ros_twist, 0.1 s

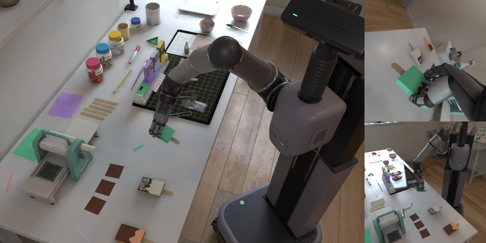R 424 -284 120, 16 -16 -97, 69 72 -1, 51, tips 15 8 104, 18 71 105, 3 71 105, -11 71 102. Base. Camera 712 510 1122, -28 -59 -75, -90 43 -1

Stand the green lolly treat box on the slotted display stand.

twist: {linear: {x: -0.057, y: -0.157, z: 0.060}, angular: {x: -0.49, y: -0.47, z: 0.01}}
gripper: {position: 0.036}
thumb: {thumb_x: 0.000, thumb_y: 0.000, thumb_z: 0.000}
index: {index_x: 0.000, index_y: 0.000, index_z: 0.000}
middle: {middle_x: 0.000, middle_y: 0.000, middle_z: 0.000}
ring: {ring_x: 0.000, ring_y: 0.000, ring_z: 0.000}
cmd_vel: {linear: {x: 0.000, y: 0.000}, angular: {z: 0.00}}
